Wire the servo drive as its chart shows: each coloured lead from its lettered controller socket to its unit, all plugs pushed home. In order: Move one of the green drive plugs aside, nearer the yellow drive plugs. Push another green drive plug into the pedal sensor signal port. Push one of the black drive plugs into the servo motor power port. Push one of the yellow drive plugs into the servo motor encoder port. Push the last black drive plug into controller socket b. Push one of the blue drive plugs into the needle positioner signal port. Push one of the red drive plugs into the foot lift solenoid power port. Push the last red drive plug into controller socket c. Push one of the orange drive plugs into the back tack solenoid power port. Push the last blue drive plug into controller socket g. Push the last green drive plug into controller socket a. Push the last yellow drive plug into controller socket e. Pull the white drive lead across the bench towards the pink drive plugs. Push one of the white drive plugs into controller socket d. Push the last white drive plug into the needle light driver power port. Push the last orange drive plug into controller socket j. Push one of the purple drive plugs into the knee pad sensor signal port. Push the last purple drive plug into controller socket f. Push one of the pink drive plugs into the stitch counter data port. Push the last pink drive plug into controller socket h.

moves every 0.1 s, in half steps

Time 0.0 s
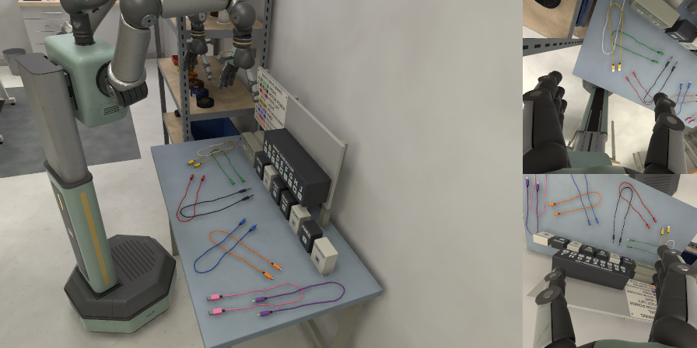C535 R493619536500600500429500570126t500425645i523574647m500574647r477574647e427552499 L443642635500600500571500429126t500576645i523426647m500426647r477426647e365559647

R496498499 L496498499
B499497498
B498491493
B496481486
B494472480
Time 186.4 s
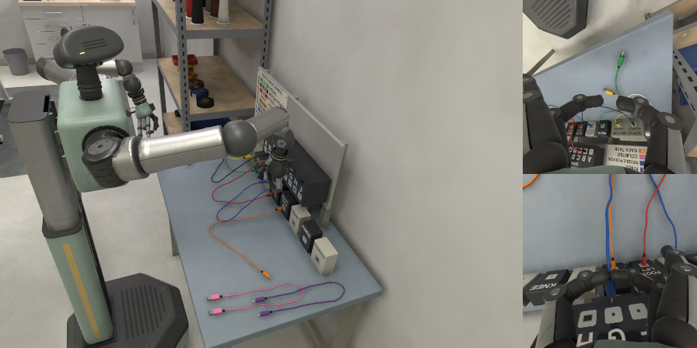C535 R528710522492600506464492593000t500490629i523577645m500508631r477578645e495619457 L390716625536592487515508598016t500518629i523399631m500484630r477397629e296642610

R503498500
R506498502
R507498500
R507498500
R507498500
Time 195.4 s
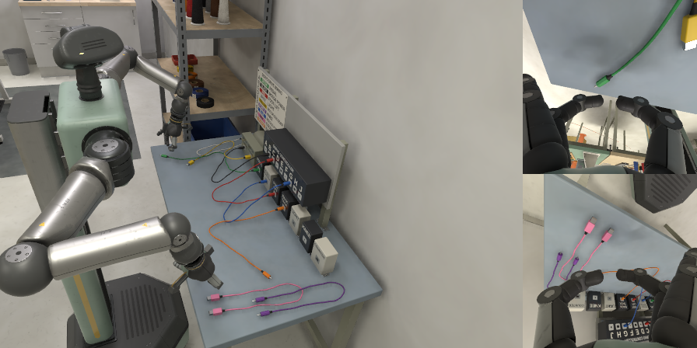C535 R478716419515592535419492558016t500482629i523601631m500516630r477602629e401643362 L406738626472596494545508411016t500518629i523399631m500484630r477397629e363637645

L503508500501536498500
L500508500501536498500
L500508500500534497500
L500508500500536497500
L500508500501536498500e512492501
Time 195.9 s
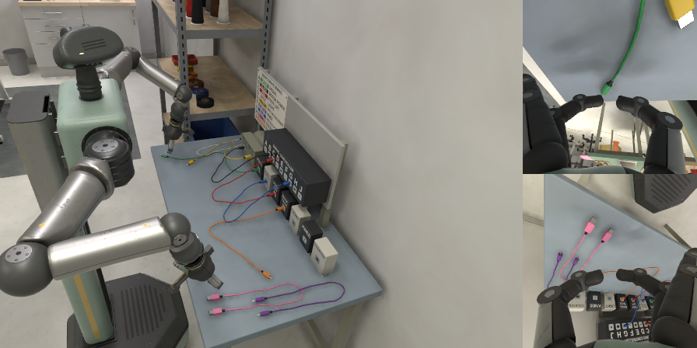C535 R478716419515592535419492558016t500482629i523601631m500516630r477602629e401643362 L406740627473596504512508401016t500518629i523399631m500484630r477397629e366637645

L500508500501534498500
L501508498500534497500
L498508499500534497500
L497506500500530497500
L497506500500524500500
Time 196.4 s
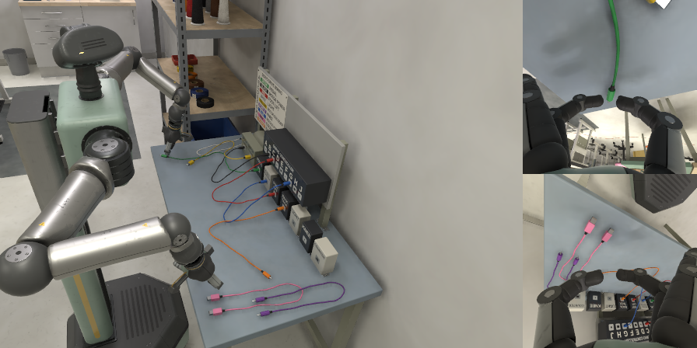C535 R478716419515592535419492558016t500482629i523601631m500516630r477602629e401642362 L407743627477597512482508402016t500518629i523399631m500484630r477397629e367637645

L498512499500518500500
L498522499500512500500
L498518499
hold
L498500499500500497500
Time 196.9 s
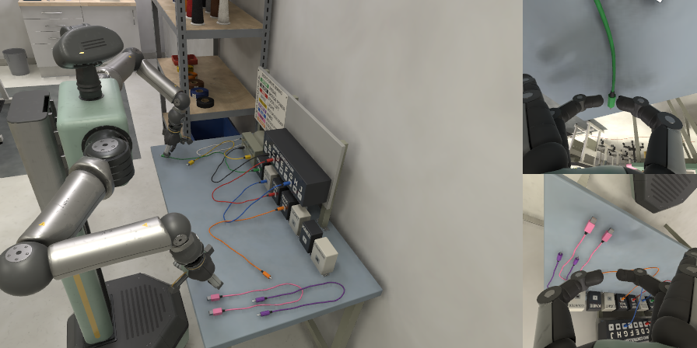C535 R478716419515592535419492558016t500482629i523601631m500516630r477602629e401642362 L407746627478597514474508404016t500518629i523399631m500484630r477397629e369638645

hold
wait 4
R499498502
hold
hold
hold
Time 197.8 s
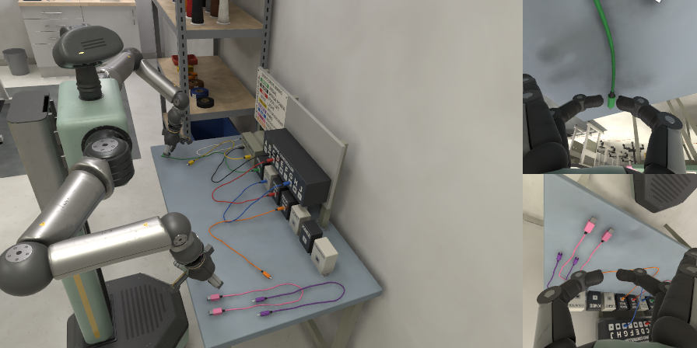C535 R478716420515592535419492558016t500482629i523601631m500516630r477602629e401642362 L407746627479597514474508404016t500518629i523399631m500484630r477397629e368638645

L496500502
L493504503
L492506501
L492506501
L492506501
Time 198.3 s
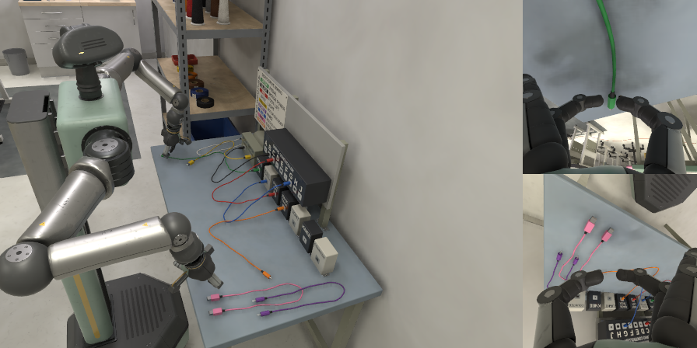C535 R478716420515592535419492558016t500482629i523601631m500516630r477602629e401642362 L405748627479597514474508404016t500518629i523399631m500484630r477397629e367639645

L492506501
L492506501
L492506501500498500500
L494506501
L497508500
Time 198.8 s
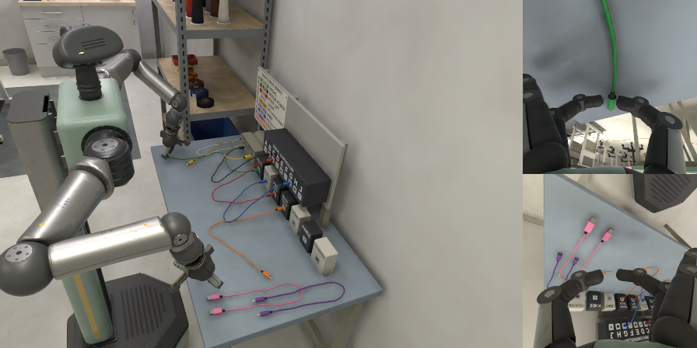C535 R478716420515592535419492558016t500482629i523601631m500516630r477602629e401642362 L404750627478597513475508403016t500518629i523399631m500484630r477397629e366639645

L497510500
L497510500
L498508499
L498508499
L498508499
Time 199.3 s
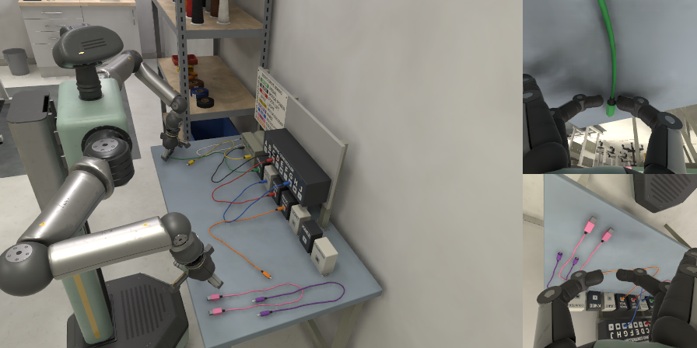C535 R478716420515592535419492558016t500482629i523601631m500516630r477602629e401642362 L404752627478597513475508403016t500518629i523399631m500484630r477397629e367640645

L497508500
L499508502
L499498502
hold
hold
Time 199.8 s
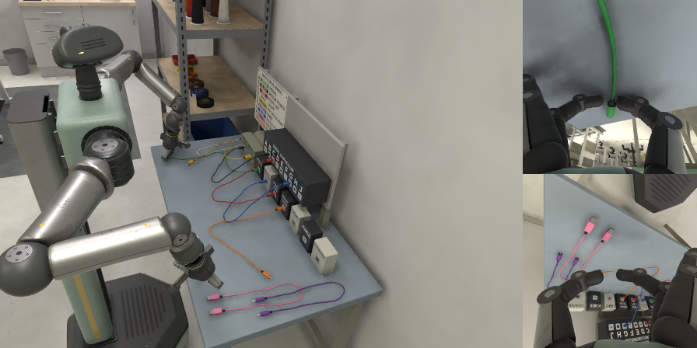C535 R478716420515592535419492558016t500482629i523601631m500516630r477602629e401642362 L404753628478597513475508403016t500517629i523399631m500484630r477397629e367641645

hold
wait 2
Lt500499500i500498498m500502500
Lt500496500m500505500
hold
Lt500496500i500498498m500505500
